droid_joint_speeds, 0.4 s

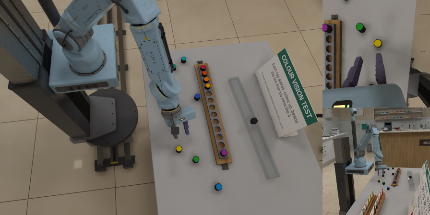R joints 32 35 -16 120 -121 14 -34, 396 -414 67, 13 -58 -81, -97 -23 0, 33. Torso joints 523. Base. Camera 320 -659 837, 4 42 -91, 99 -13 -2

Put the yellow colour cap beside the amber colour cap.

[0.20, 0.11, 0.09, -0.08, -0.14, 0.04, 0.08, 0.55, 0.000, 0.000, 0.000, 0.000]
